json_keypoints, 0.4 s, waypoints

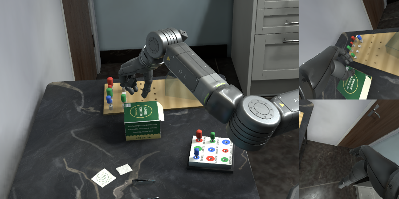R 565 -148 236, 0 0 -100, 100 0 0, 96, tips 15 -12 123, 21 106 124, 4 106 125, -13 107 122, -28 104 102. L 650 373 97, 4 -1 -100, -98 20 -4, 24, tips 15 -28 124, 24 -66 126, 7 -66 126, -10 -40 66, -21 -39 60. Camera 63 1330 796, 42 -73 -55, -88 -47 -5
{"right": {"points": [565.8, -147.7, 355.9, 507.5, -147.9, 236.0, 623.5, -147.9, 235.7], "thumb": [14.9, -12.0, 123.1], "index": [21.1, 105.6, 124.2], "middle": [4.0, 106.3, 125.3], "ring": [-12.5, 106.7, 121.6], "little": [-28.1, 104.3, 102.2]}, "left": {"points": [645.7, 374.0, 216.5, 629.1, 377.1, 95.7, 671.8, 368.4, 97.5], "thumb": [15.0, -27.5, 124.4], "index": [23.6, -65.9, 125.5], "middle": [6.5, -66.2, 125.6], "ring": [-10.1, -39.8, 66.1], "little": [-21.3, -39.0, 59.7]}}

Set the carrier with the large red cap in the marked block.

{"right": {"points": [565.2, -148.2, 356.2, 506.9, -148.2, 236.3, 622.9, -148.2, 236.1]}, "left": {"points": [790.4, 293.6, 203.3, 773.8, 295.9, 82.4, 817.4, 290.7, 84.3], "thumb": [15.1, -27.3, 124.4], "index": [23.6, -66.0, 125.5], "middle": [6.8, -66.5, 125.6], "ring": [-10.2, -39.8, 65.9], "little": [-21.0, -38.9, 59.8]}}
